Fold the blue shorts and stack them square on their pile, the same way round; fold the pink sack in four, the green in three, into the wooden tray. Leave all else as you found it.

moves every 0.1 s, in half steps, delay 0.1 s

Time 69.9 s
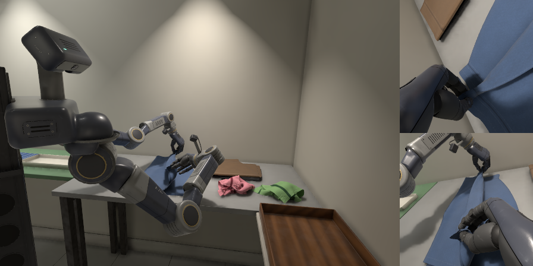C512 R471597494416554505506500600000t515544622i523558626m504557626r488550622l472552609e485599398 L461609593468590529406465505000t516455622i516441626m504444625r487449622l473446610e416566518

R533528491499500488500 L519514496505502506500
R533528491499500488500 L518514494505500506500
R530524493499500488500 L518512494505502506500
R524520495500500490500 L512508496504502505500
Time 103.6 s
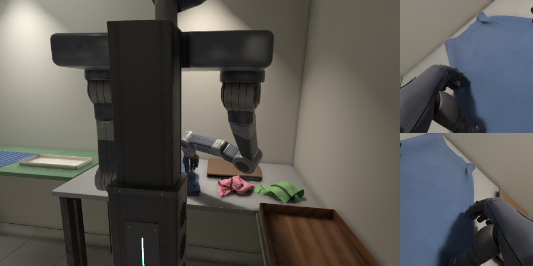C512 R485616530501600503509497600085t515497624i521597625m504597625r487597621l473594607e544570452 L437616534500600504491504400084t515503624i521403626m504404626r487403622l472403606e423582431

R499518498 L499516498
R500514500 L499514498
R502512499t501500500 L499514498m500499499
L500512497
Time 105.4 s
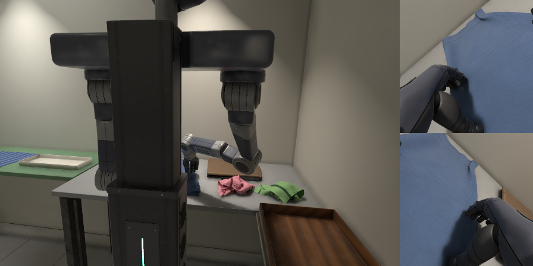C512 R485618530501600503509497600084t514497624i521595626m504596625r487595621l473593608e544570453 L437618534500600503491503400084t515504624i521405626m504404625r488405622l472404607e423582431

R500508497t502527501i500488501m500493500 Lt501470500i499513501m500508500r500504500l500503501
Rt502529499i500487500m500492500r500498500l500499500 Lt501468498i500513500m500508499
Rt502527498i500489500m500492500r500496500l500497501 Lt502471495i500513499m500509499r500505500l500503501
R501510502t502518497i500491499m500492500r500493500l500494501 L500508500t502482495i500510498m500508499r500507500l500505501
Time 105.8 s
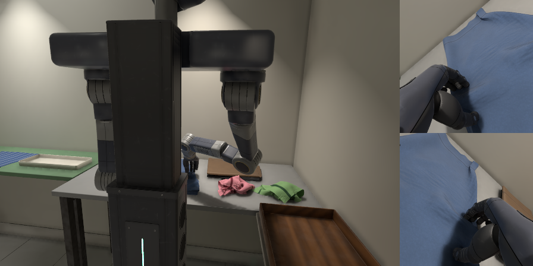C512 R484618529500600503509497600050t515520625i521581626m504588625r487590621l473591608e544570453 L437618534500600503491503400042t515473624i521419626m504414625r488409622l472408608e423582431

Rt501512497i500490498m500488499r500486500l500487501 Lt501498499i500504499m500504500r500505500l500504501
Rt501505498i500491498m500488499r500485500l500485500 Lt499517503i500494500m500497501r499500500l500499500
Rt500499500i500495499r500488500l500489500 Lt499527503i500488500m500493501r499497500
Rt500497501m500495500r500493500l500493500 Lt499527502i500488500r500497500l501499500
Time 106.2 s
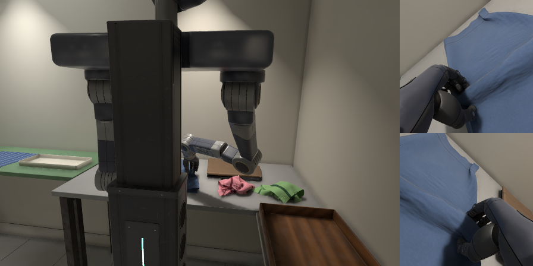C512 R484618530501600503509497600031t516528622i521573625m504576625r487574621l473575609e544570452 L437618534500600504491504401048t515479624i521417626m504414625r487412622l472409609e423582431

Rt500496501r500495500l500496500 Lt500523499i500492499m500495500l500499500
R502508496l500497500 Lt500518499i500498500m500498500
R502510496t499495501 Lt500513498
Rr500499500 L501508494
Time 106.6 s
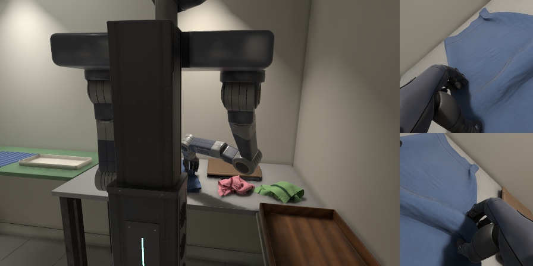C512 R484618530500600504509496600031t516527623i521572625m504574625r487569622l473571609e544571452 L437618534500600504491504400075t515501624i521410625m504410625r488410622l472409609e423582431

Rt499495502i500500501l500499500 L499508496t500496501i500502500m500501500r500505500l500504500
L499508496t501487502i500505500m500502500
Rr500499500 Lt501480501i500508500m500504500
Rm500498501l500499500 L500510497t501474500i500510500m500505500
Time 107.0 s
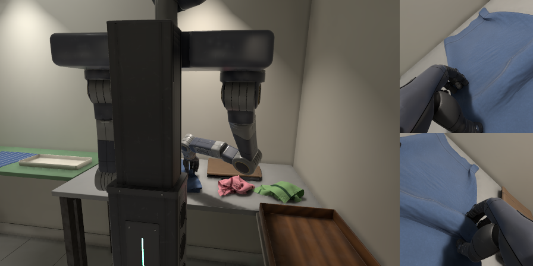C512 R484618530500600504509496600031t516528623i521572625m504574625r487568622l473570609e544570452 L437618534500600503491503400067t515496625i521415625m504412625r488415622l473416611e423582431

R502510496t499491501i500503500m500502501r500504501l500504501 Lt502469496i500513499m500508499r500503500l499499499
Rt499484501i500509500m500508500r500513501l500511501 L499510498t502478497m500509499r500506500l499503498
Rt499480501i500513500m500512500r500516500l501515500 L499508498t501489498i500508499m500510499r500511500l499507498
Rt500481501i500512500m500511500r500515499l500514499 Lt500499500m500509500r500511500l500509498
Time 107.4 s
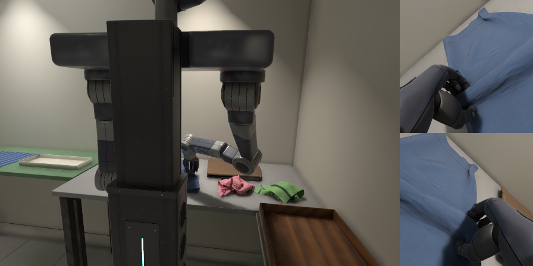C512 R485618530500600504509496600045t515521624i521580626m504581625r487579622l473581610e544570452 L437618534500600504491504400031t516470622i521426625m504421624r488421622l473422610e423582431

Rt500482501i500509500m500508500r501511499 L499508496t500503501i500504500r500510500l500507499
R500510493t500483500i500506500m500505500r501508499 Lt500504501r500507500l500505500
R500510493t500485499i500502500m500501500 Lt500505501l500504500
R501508494t500495500i500497500m500496500r500497500l500498500 L499510496m500502500
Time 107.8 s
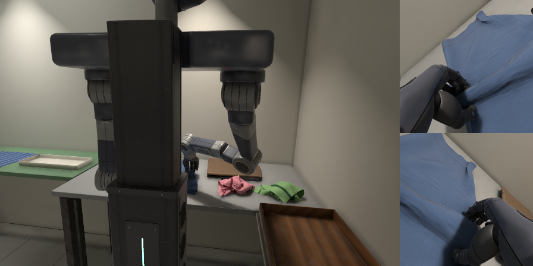C512 R485618530500600503509497600068t515506624i521589626m504589625r488591621l472589609e544570452 L437618535500600504491504401029t516472623i521430625m504426625r488431622l473429609e423582431

Rt500502500r500494500 Lt499508502i500497501m500499501r500497500l500497501
Rt500501500i500501500m499500500r500494500l500498500 Lt499514502i500490501m500493501r500490500l500489501
R499510496t500510500i500497500m500498500r500495500l500497500 Lt499518502i500487501m500490501r500485500l500485500
R500510497t501520499i500490500m500495500r500496500l500497500 Lt500518501i500488500m500490500r500488500l501490499
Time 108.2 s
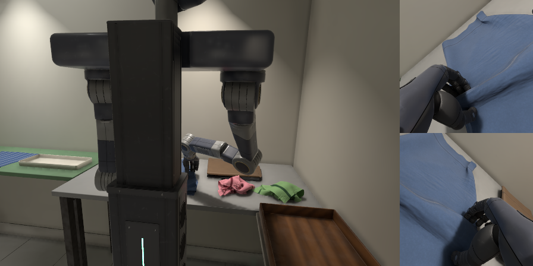C512 R484618530500600503509497600065t515507624i521587626m504586625r488584621l472585609e544570452 L437618534500600504491504401042t515478624i521422626m504421625r488422622l472419610e423582431

R502508499t502527497i500486499m500492499 Lt500517501i500492500m500493500l500494499
Rt502522497i500489499m500492499r500495500l500496500 Lt501515500i500495499m500495500
Rt501511498i500492499m500492499r500491500l500492500 Lt501513500i500499500
Rt500502500m500493500r500491500 L500512493t501505500i500504500m500502500r500502500l500502500
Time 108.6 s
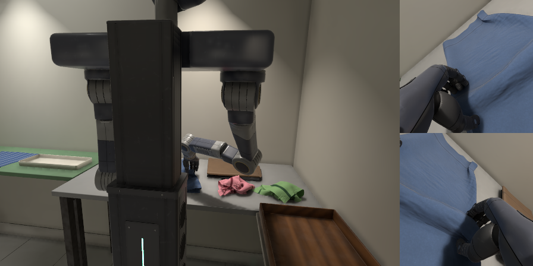C512 R485618530501600503509497600031t516529622i521574625m504578624r488578621l472579609e544571452 L437618535500600504491504400061t514490624i521414625m504413625r488416622l472414609e423582431

Rt499496501i500499500m500497500r500497501l500497500 Lt501493500i500503500m500502500r500504500l500504500
Rt499489502i500505501m500503501r500505501l500504500 L500510493t502483499i500506500m500504500
Rt499483502i500509501m500507501r500509500l500508500 Lt502475496i500509499m500505499
Rt499483502i500509501 Li500509499m500506499r500502500l500501500
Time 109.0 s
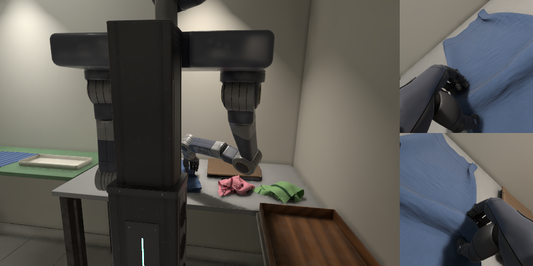C512 R484618530501600504509496600039t515524623i521577626m504578625r488579622l472581610e544571452 L437618534500600503491503400044t515478623i521421625m504417625r488419622l472418609e423582431

Rt500484501i500507500m500505500 L500508497t501489499m500506500r500505500l500504500
Rt500486501m500504500 Lt500500501r500506500l500506500
Rt500487500 L499508496t500503502m500504501r500506500l500506500
Rt500496500i500498499m500498500r500498500l500498500 Lt500504501i500501500m500503500l500504500
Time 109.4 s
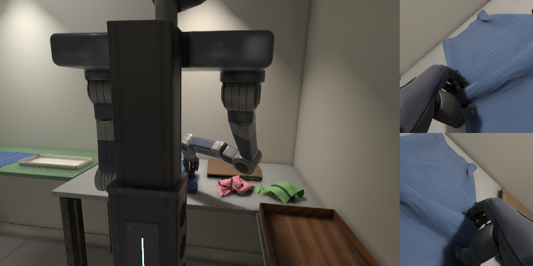C512 R485618530500600503509497600056t515512624i521583626m504583625r488582622l472584609e544570452 L437618535500600504491504401030t516469622i521425624m504422625r488425622l472424609e423582431

R501508494t500507500i500498500m500498500r500496500l500496500 Lt500507502i500500501m500501500r500501500l500501500
Rt501517499i500494500m500496500 Lt499512502i500497501m500499500r500496500l500496500
Rt502526496i500490499m500495499 Lt499516502i500496501m500498501r500494500l500493500
Rt502523496i500490499m500494499r500498500l500498500 Lt500516501i500496500m500498500r500494500
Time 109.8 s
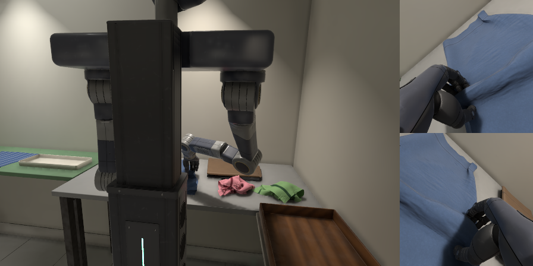C512 R484618529501600503509497600039t516524623i521577625m504580625r488579622l472580609e544571452 L437618534500600505491505401037t515474623i521423625m504422625r488423622l472421609e423582431

R503508500t501512498i500493499m500494499r500495500l500495500 L499508496t500515501i500496500
R502506499t499500501m500495500r500493500l500494500 Lt500514501m500499500
R500508497t499496501i500498500r500494500l500494500 Lt501513501
Rt499495502r500495500l500496500
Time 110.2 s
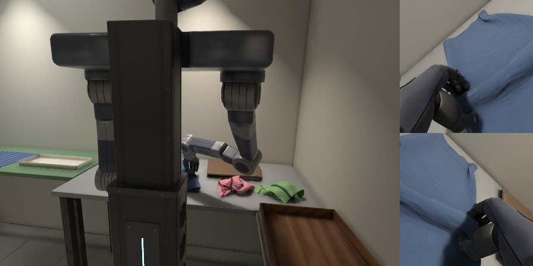C512 R484619530501600504509496600024t516534622i521572624m504575624r488572622l472574609e544571452 L437618535500600504491504401050t514485624i521420625m504420625r488420622l472418609e423582431

Rt499494502i500500501m500498501l500497500 Lt501509500
Rt499494502i500501501 L501508494t501501500i500502500m500503500r500503500l500502500
Rt499492502i500502501m500499501r500501500l500501500 Lt501490500i500505500r500505500l500505500
R501508494t499487502i500504500m500501500r500505500l500505500 Lt502477497i500511499m500505499
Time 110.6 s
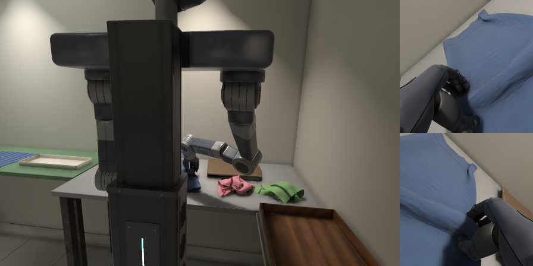C512 R484618530501600504509496599026t516532623i521572625m504574625r488569622l472571609e544571452 L437618534500600504491504400050t515487624i521422625m504422625r488422622l472421609e423582431

Rt499485502i500505500m500503500r500508500l500508500 Lt503468493i500515497m500507498r500504500l500504500
Rt499486501 Lt502477495i500512498m500508499r500505500l500505500
Rt500486501i500503500 Lt500493499i500506499m500506500r500507500l500507500
Rt500486501i500503500m500502500 L499506496t499504502i500503500r500507500l500507500
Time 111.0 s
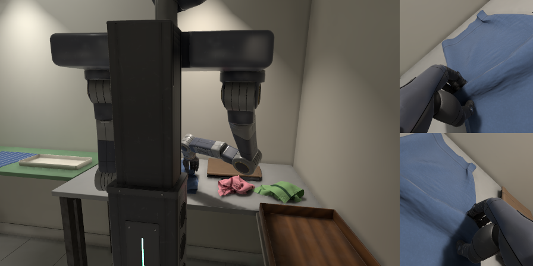C512 R484618530500600504509496600038t515523623i521576625m504576625r488577622l472579609e544571452 L437618534500600504491504401016t517462620i521433624m504429624r488429622l472428609e423582431

Rt500486501 Lt499505502m500503500r500506500l500506500
Rt500494501r500497500l501497500 Lt499505502i500501501
R502508496t500505500i500497500m500498500r500494500l501495500 Lt499507502i500499501m500501501r499500500l500499500
Rt501515498i500492499m500496499 Lt499511502i500495501m500497501r500495500l500494500
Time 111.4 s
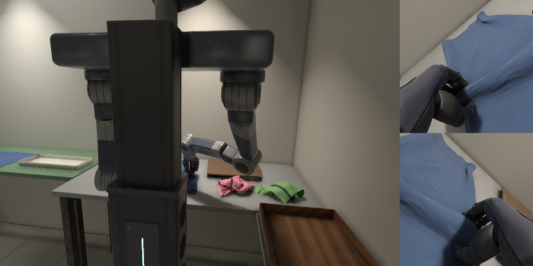C512 R484618530500600503509497600043t515519624i521577625m504577625r488574622l473576609e544571452 L437618534500600505491505401020t516467622i521434625m504431624r488434622l472433609e423582430

Rt501523496i500488499m500494499 Lt499514502i500492501m500495501r500492500l500491500
Ri500490498m500494499l500498500 Lt500513502r500493500
Rt500509498i500494499r500497500l500496500 Lt500512501i500494500m500496500
R500506497t500500501i500497500m500496501r500495500l500495500 Lt500511501i500495500
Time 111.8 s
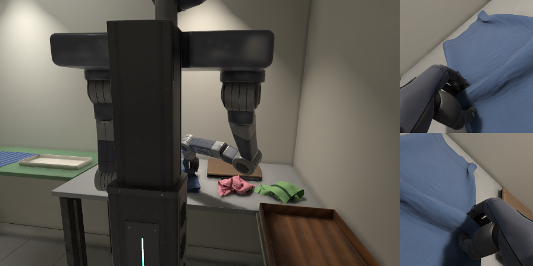C512 R485619530501600504509496600016t516538621i521567624m504572624r488571622l473572609e544571452 L437618534500600504491504401034t515476623i521427625m504426625r487426622l472424609e423582431

R502508496t499495502i500499501l500496500 Lt500511501
Rt499495502i500500501r500496500l500497500 L499508496t500510501
Rr500497500l500497500 Lm501499501
Rt499495501 Lt500502501i500503500m500502501r500502500l501502500
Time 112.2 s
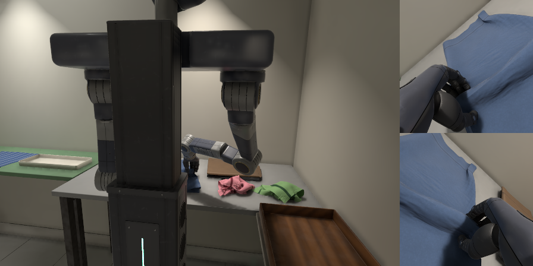C512 R485618530501600504509496599018t516535622i521567625m504570625r488566622l473568610e544571452 L437618534500600504491504401042t515481624i521424625m504425625r487425622l472424609e423582431

Rt499494502i500501500m500499500r499500500l500501500 Lt501491499i500505499m500502499r500504500l501503500
R501508494t499490502i500503500m500501500r500504500l500505500 Lt502477495i500511498m500505498l500503500
Rt499488502i500505500r500507500l500507500 Lt503468491i500515497m500508498r500503500l500503500
Rt499488502m500501501 L500506497t502478494r500503500l500503500
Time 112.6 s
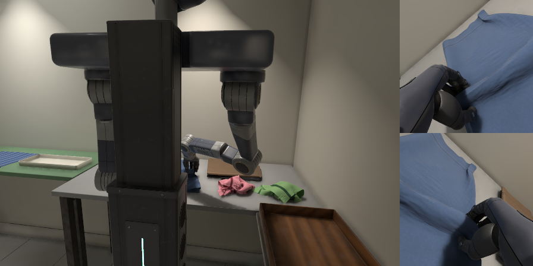C512 R484618530501600504509496599024t515531623i521569625m504571625r488569622l473571610e544571452 L437618534500600504491504400015t516462620i521433624m504430624r487429622l472427609e423582431

Rt500487502i500504501 Lt501493499i500507499m500505500r500505500l500505500
Rt500487502 L500506497t500501502i500503500r500506500l500506500
Rt500487502m501501500 Lt499504502i500502500m500502501r500506500l500505500
Rt500488501 L500508497t499505502i500501501r500505500l500504500
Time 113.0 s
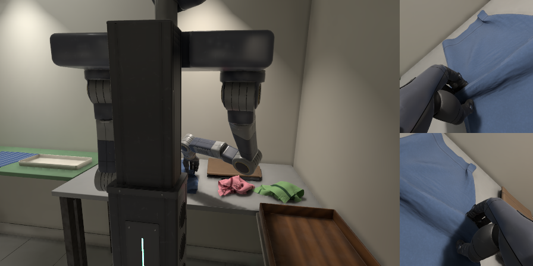C512 R485618530500600504509496599032t515525624i521572626m504571626r488572622l473574610e544571452 L437618534500600504491504401011t516461621i521436624m504434624r487435622l472434609e423582430

R502508496i501501500m500501500 Lt499505502l500503500
Rt499495501i501500500r500497500l500497500 Lt499505502i500499501
Rt500507499i500496499m500498499r500494500l500494500 Lt499506502i500498501m500499501r500500499l500499500
Rt501517497i499491498m500495499 L499510496t499509502i500495501m500497501r500496499l500494500
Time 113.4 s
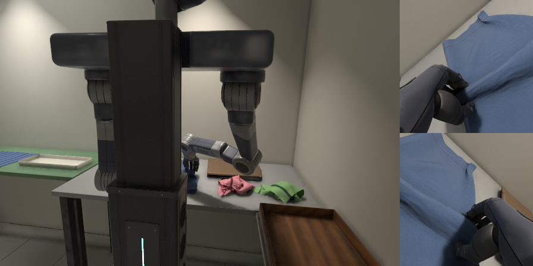C512 R485618530500600503509497600034t515522624i521571625m504572625r488569622l472571610e544571452 L437618534500600505491505401013t516464623i521437625m504434625r487437622l472436609e423582430

Rt502525493i499487497m500493498 Lt499511502i500494501m500496501r500493500l500492500
R502508499r500498500 Lt500511501r500494500
Rt500508498i500495499r500497500l500498500 L499510496t500512501i500494500
R500506497t499499501i500498500m500498500r500497500l500497500 Lt500511501m500497500
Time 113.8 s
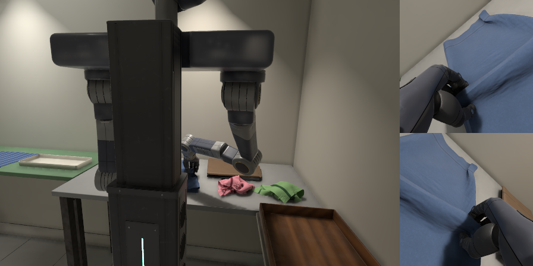C512 R485619530501600504509496600009t517540620i521563624m504566623r488565622l472568610e544571452 L437618534500600504491504401023t515471623i521433625m504432625r487431621l472429609e423582431

R500508497t499496502i500499500m500499501l500497500 L499508496t500510502i500495501
Rt499495502i500500501r500498500l500497500 Lt500510502i500497501m500497501
Rt499494502r500498500 Lt500506501r500502500l500502500
Rt499494502i500501501r500498500 L499510496t500497500i500502499m500501500r500505500l500504500
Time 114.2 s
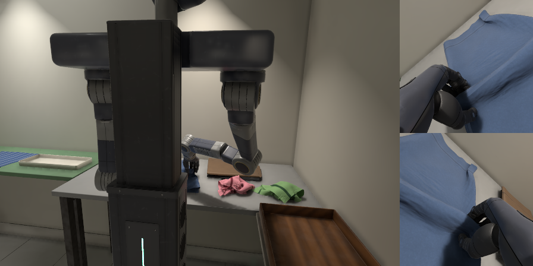C512 R484619530501600504509496599012t516537622i521563624m504566624r488563622l472564610e544571452 L437618534500600504491504401031t515475624i521429626m504429625r487431621l472429609e423582431

Rt499494502m500500501r500498500l500499500 Lt501492499i500505499m500503500l500504500
Lt501489498i500506499m500503499
Rt499494502i500502501r500500499l500501500 Lt502482495i500510498m500505499l500502500
Rt499494502m500501501r500502499l500503500 Lt503476491i500513496m500508498r500502500l500502500
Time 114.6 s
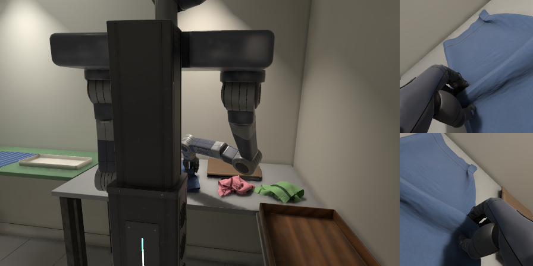C512 R484618530501600504509496599014t516535623i520563625m504565625r488562621l472564610e544571452 L437618534500600504491504401011t516462621i521437624m504434624r487435621l472433609e423582431

Rt499498501i501500500m500500501r500499500l500499500 Lt502478491i500513496m500508498r500503500l500503500
Rt500503500i500497500m500499500 L499508496t501485494r500503500
R502508496t500502500r500497500 Lt501489496i499509498r500503500l501503500
Rt499501500i500498500 L500510497t500492497i499508498m500504499r500503500
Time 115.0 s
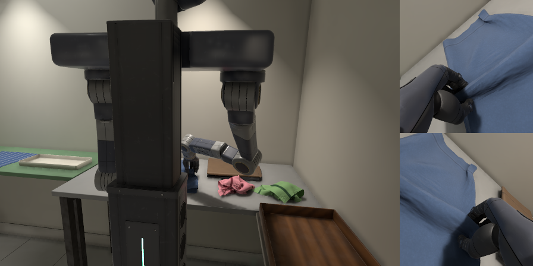C512 R484618530501600504509496599013t516536623i521562625m504565625r488560622l472562610e544571452 L437618534500600505491505401006t516458621i521438624m504437624r487438622l472437609e423582430

Rt499499500m500499500r500498500l500499500 Lt500496499i499506499m500503500r500503500l500503500
Rt499501500m500498500 Lt500495499i500506499r500503500
Rt500505499i500496499m500497500l500499500 L499510496t500493498i500507499m501503500
Rt501512496i500492497m500495498 Lt501489496i500509498m501505499r500503500l500501500
Rt502522491i499486495m500492497r500499500l500499500 Lt502480491i499514495m500507498
Rt503527487i499483494m500491497 L499510496t503477489i499516494m500508497r500503499l500501500
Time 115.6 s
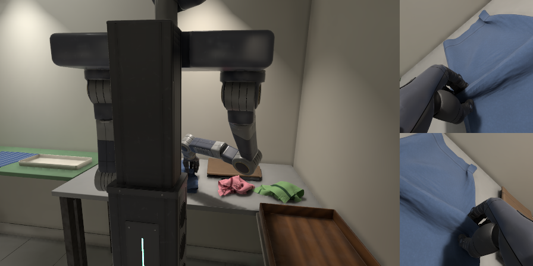C512 R484618530501600504509496599007t517540622i521561625m504562624r488559622l472561610e544571452 L437618535501600505491505401005t516459621i521439625m504439624r487440622l472440609e423582431

R502510496t503527486i499483493 Lt503474487i499517493m500509497l500501500
R502510496t503527486i500482493m501491497r500499500l500499500 Lt503474486i500518493r501503499l500502500
Ri500481493r500498500l500498500 L499508496t503474486m501509497
Rt503527486m501490497 L499510496t503473486i500519493r500503500
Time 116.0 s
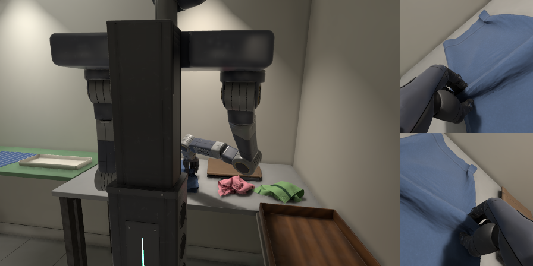C512 R485618530501600504509495599005t517541622i522561625m505562625r487558622l472559610e544571452 L437618534500600505491505401003t517458621i522439625m504440624r488441622l472442609e423582431

Rt503528485i499480492r500498500 Lm501510496r500503500l500501500
R500508497m500490496r500498499l500499500 Lr500504499
Rr500497499 Lt502472485i497519492m500510496l500501500
Rt502529485m500490496
Ri496480492 Lm500510496
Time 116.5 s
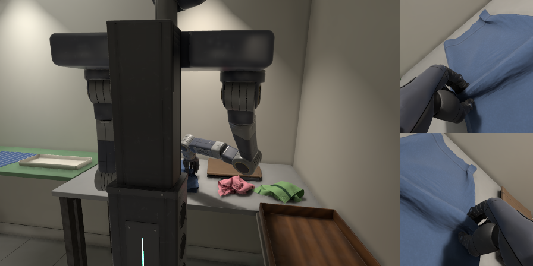C512 R485618530501600504509496599004t518541622i524560625m505561625r487556622l472558609e544571452 L437618534501600505491505401003t516458622i520439625m504441624r487443622l472443609e423582431

Rl501499500 L499508496i500520492
Rm500490496
Ri499478491
Rt503529484m500490496 Ll501501500
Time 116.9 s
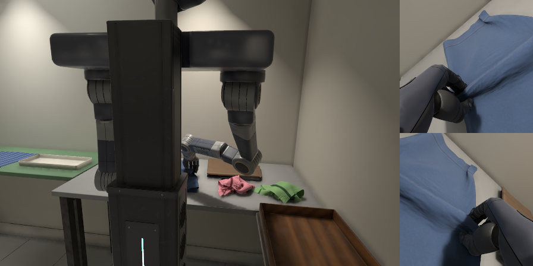C512 R484618530501600504509496600004t517542622i520561625m504561625r487556622l473557610e544571452 L437618534501600504491504401003t516458622i518439625m504441624r487443622l472443609e423582431

hold
hold
R505508496
R505498496 L498498497
R505488496499502498500 L498488497500500500500
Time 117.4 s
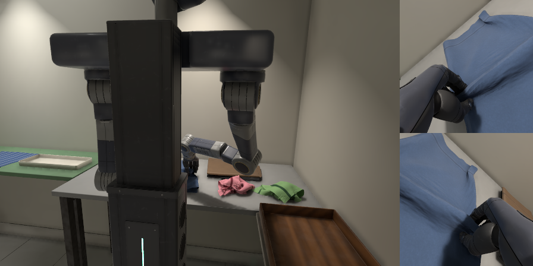C512 R484618530501600504509496600004t515542622i517561625m503560624r487556622l473557609e544571452 L437618534501600504490504401003t516458622i518439625m504441624r487443622l473444609e423582431

R504472499502502499500m501490496l500499500 L498472497503500500500
R503454498504502499500 L498454497503498500500r500502500
R503440498504502499500r500498500 L499438498504498499500m500509496
R502432499507500500500 L500430497507500500500
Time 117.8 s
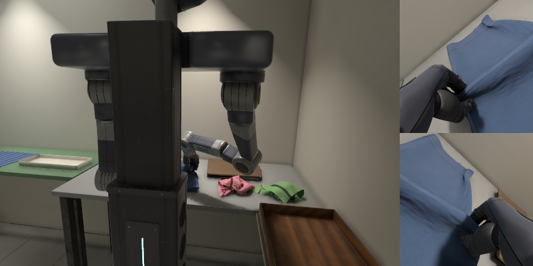C512 R484609530501600506510494599003t515542622i516561625m503559624r487555622l473556609e544570453 L437609534501600506491506401002t516458622i518440625m504442624r487444622l473444609e423582431

R502428499507500500500e507488517 L499428498507500500500
R502428499509500499500e508484521 L499428498509500499500
R500428497509500499500 L500428500510500500500
R500428497509500499500 L499426498510500500500
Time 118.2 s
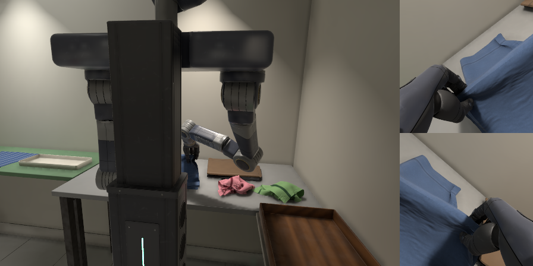C512 R485596530501599512509488599003t515542622i516561625m503559624r487554622l473556609e546568456 L437596534501599512491512401002t516458622i518440625m503442624r487445622l473444609e423582434

R502424499510502497500 L502424499510500500500
R503422500512502499500 L503422500512498499500i502521492
R504422502513500501500e506478525 L503422500513498498500t503472485
R504424502514500499500e507476527 L504422502513500498500t503472485r500502499
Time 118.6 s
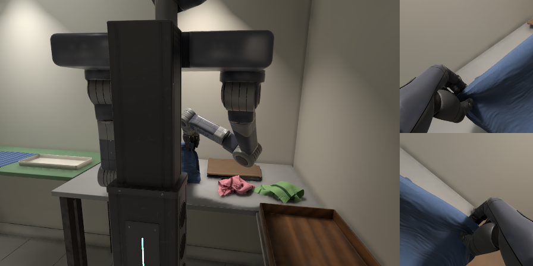C512 R485579531502598520510480597003t515542622i516561625m503559625r487554622l473556609e546564461 L437579535502598520491520402002t517458622i521440625m503442624r487445622l473444609e422582440

R506426501515500497500 L505426504514502499500m501510496l500501500
R505432504513500498500 L506432505514500499500t501471484
R506440505513500498500 L508440504513500498500
R510446507513500498500 L512446506513500498500m501510496
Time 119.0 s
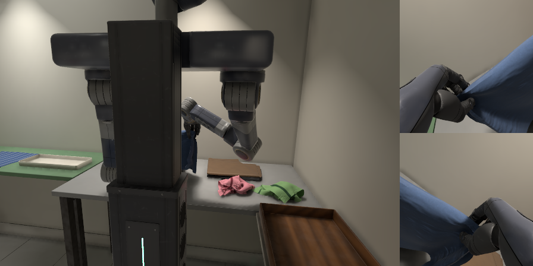C512 R486564532503595530510470595003t515542622i516561625m503559625r487554622l473556609e546560466 L438564537502595530492531405002t519458622i523440626m503442625r487445622l473445609e422581447

R524452512514500499500 L522452513513500498500
R537454520514500499500 L537454520514500499500i497521491r501502500
R551458525512500499500e535488497 L551456525513500501500
R561462530512500499500e541488492 L560460531512500499500
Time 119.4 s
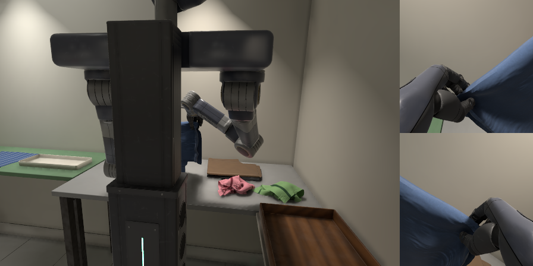C512 R492553537504592539509460591003t515543622i516562625m503560625r487554622l473556609e551557466 L444553541503592540492540409002t519458622i523440626m504442625r487446622l473445609e423578455

R566468533512500499500e543494484 L566468533513500498500
R568474532512500499500 L568476532513500498500l500501500
R565484532512500499500 L564484533512500499500
R561492530512500499500m501490496 L560492531512500499500
